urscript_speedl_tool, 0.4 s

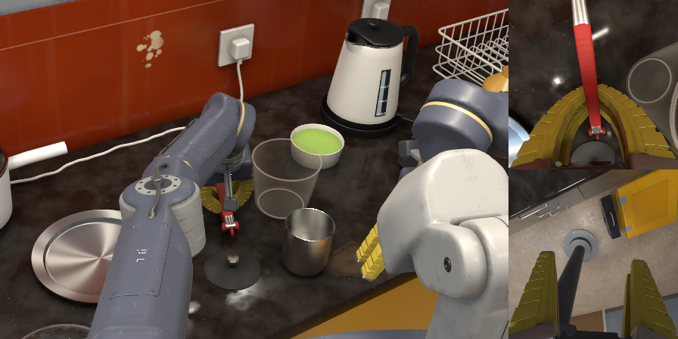R 284 772 815, 0 100 0, 99 0 13, 110. L 32 1025 1228, 3 96 28, 97 -10 22, 0. Camera 1047, 5 61 79, 100 -9 0

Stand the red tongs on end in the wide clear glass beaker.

speedl(in_tool([0.000, 0.000, 0.000, 0.00, 0.00, 0.00]), a=5) # right
rq_move(0) # right
speedl(in_tool([0.019, -0.010, -0.166, -0.05, 0.00, -0.04]), a=5) # left
rq_move(255) # left
